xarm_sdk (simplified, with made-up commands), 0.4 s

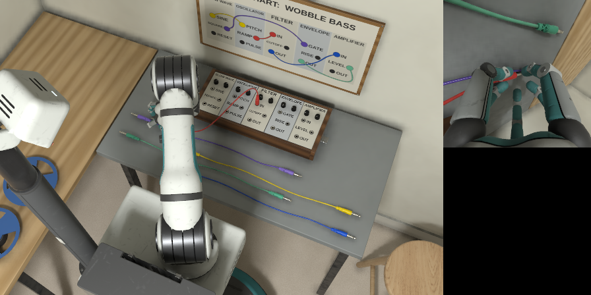R 516 362 830, 9 56 -82, 69 57 46, 37, tips 0 -25 147, 25 -8 147, 16 22 147, -16 22 147, -25 -8 147. Base. Camera -238 -257 2347, 43 22 -88, 41 -91 -3
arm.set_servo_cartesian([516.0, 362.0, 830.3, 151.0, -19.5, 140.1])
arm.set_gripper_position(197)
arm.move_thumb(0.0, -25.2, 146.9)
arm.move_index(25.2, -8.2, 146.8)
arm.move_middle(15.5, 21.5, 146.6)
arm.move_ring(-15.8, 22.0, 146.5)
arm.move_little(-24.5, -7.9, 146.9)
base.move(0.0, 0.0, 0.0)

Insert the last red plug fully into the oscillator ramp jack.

arm.set_servo_cartesian([515.5, 361.4, 825.8, 151.1, -19.5, 140.0])
arm.set_gripper_position(56)
arm.move_thumb(0.0, -12.8, 146.9)
arm.move_index(13.0, -3.7, 146.9)
arm.move_middle(7.8, 10.6, 146.8)
arm.move_ring(-7.6, 10.6, 146.7)
arm.move_little(-13.9, -4.4, 146.9)
base.move(-0.1, 0.1, 0.0)
